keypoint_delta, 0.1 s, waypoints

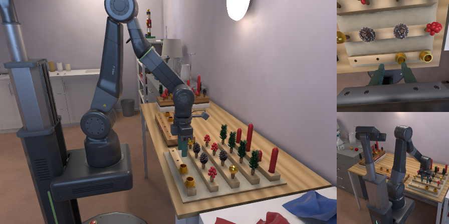R 50 431 726, 0 100 1, 22 1 -97, 42. Base. Camera 550, 0 35 94, 100 1 0

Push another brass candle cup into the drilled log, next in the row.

R503520479500500497500498497 B500500500
